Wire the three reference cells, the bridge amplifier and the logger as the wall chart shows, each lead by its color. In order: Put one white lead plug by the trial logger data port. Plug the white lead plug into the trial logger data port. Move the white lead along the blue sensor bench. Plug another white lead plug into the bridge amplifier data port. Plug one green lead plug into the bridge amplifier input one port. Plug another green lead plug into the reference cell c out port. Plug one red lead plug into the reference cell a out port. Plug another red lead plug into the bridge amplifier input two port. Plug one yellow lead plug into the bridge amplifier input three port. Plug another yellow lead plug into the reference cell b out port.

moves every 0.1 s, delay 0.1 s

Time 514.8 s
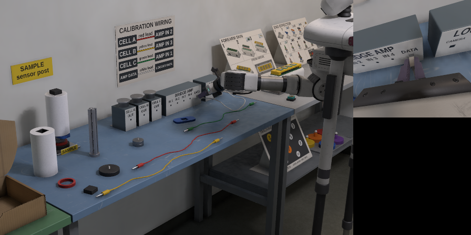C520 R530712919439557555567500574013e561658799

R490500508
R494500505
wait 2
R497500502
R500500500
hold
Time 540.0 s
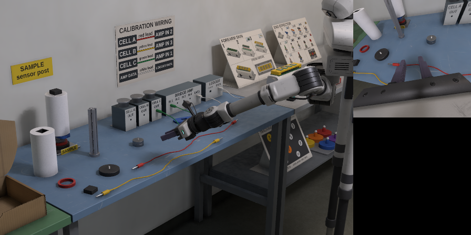C520 R489700745419547534538500592033e614631705

B499494535
B499496523
B499498511
hold
hold
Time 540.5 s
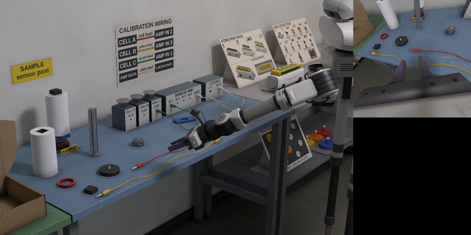C520 R495700723415547524527500596033e624631697

hold
hold
R495500503500496500500
R488501506500492499503
R481502510500489498500
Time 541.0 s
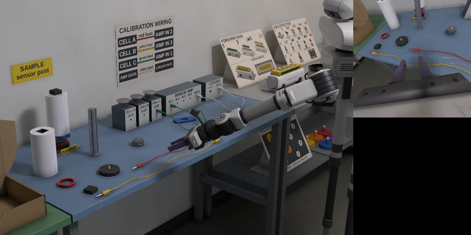C520 R494700724415548522525500597033e624632697

R477503512499486498504
R475505514499483498500
R474507514500482498500
R475510514500481498500
R477513512500481498504
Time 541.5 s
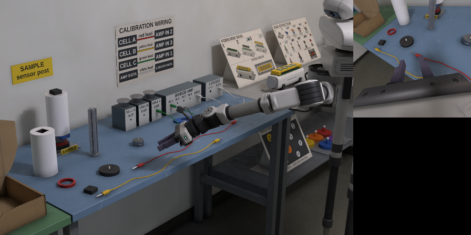C520 R481702730414551499499500600037e611641699

R479516512500481498500
R480518510500482498500
R483519509500484498500
R487518507500486499500
R492514505500490499500
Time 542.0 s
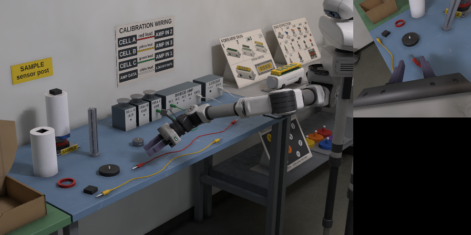C520 R470711736421554472466500594041e591651709

R495509503500494499500
R498504502500497500500
R499502501
hold
hold
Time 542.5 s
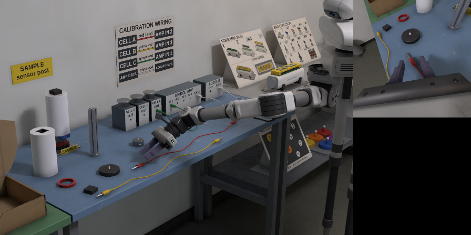C520 R468715738425555464456500590041e585655713

R496504497500500500497
R493509494500500500495
R492514494
R493515495
R495513497
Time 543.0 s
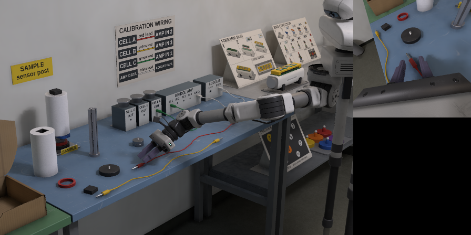C520 R465719736425555464456500590036e584658714

R497510498
R499506500
hold
R500500500
R500500500500500500465
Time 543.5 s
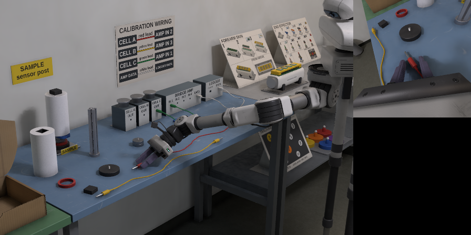C520 R463723735425555464456500590036e583661715

hold
hold
hold
hold
hold
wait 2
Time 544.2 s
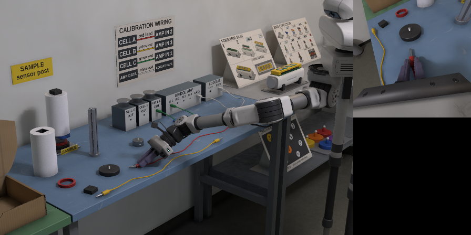C520 R463723735425555464456500590013e583661715

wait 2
R500490504500503500500
R500479509500507501500
R503471517499511501500
R506470526499514502500
R512477537500515502500
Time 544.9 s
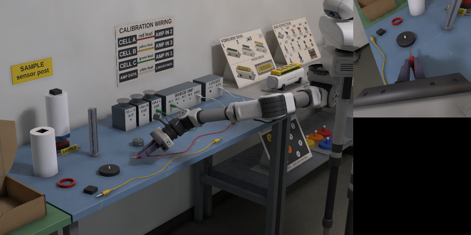C520 R464714740420554472468500595013e585657713

R518488545500516502500
R520494549500517502500
R521496549500516502500
R522497550500516502500
R522497551500516502500
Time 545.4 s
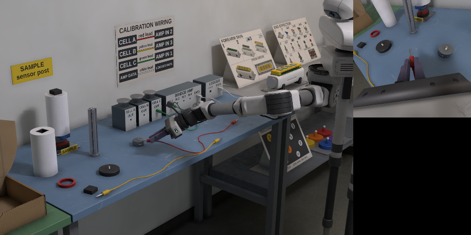C520 R474709765414550497496500600013e590652710

R520497550500517502500
R516498550500517501500
R508499548500518500500
R500500545500518499500
R492501540500518498500
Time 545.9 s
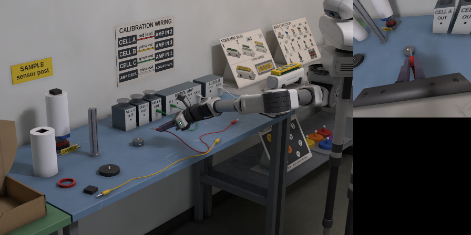C520 R482707792416549524528501596013e588652711

R486502538500518497500
R481503535499518497500
R479503534498518497500
R477503532498516498500
R476503530499513498500
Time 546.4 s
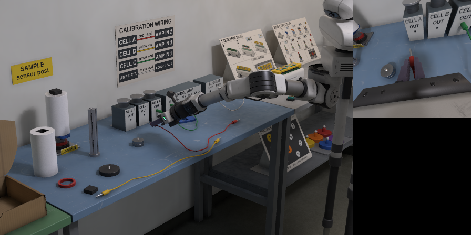C520 R473709811431553549558500581013e577640727

R477505527499508499500
R479505523499505500500
R484506517
R488505511
R494504505
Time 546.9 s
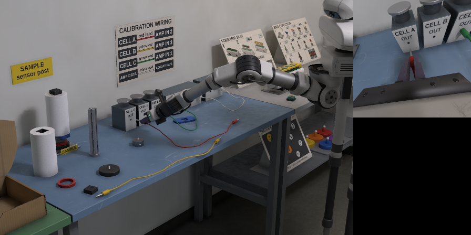C520 R462712823438555556567500574013e567632752

R498501502
hold
hold
R495502502
R491502504
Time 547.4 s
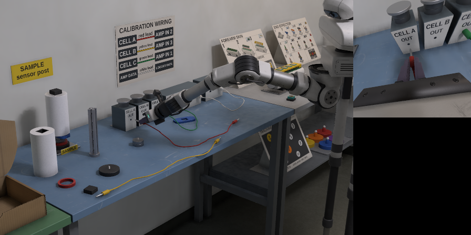C520 R461712824438555556567500574013e566634754

R491502506
R492500506e496505508
R494499505
R496500504
R497500503
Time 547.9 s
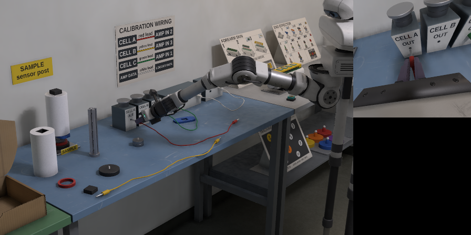C520 R457713827438555556567500574013e564635759

R497500503
R497500503e498504502
R496500503e498505501
hold
hold
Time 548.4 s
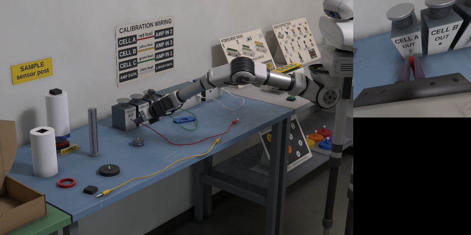C520 R455713829438555556567500574013e563637761

hold
R495499505
R489499511
R486499514e494511516
R486499514
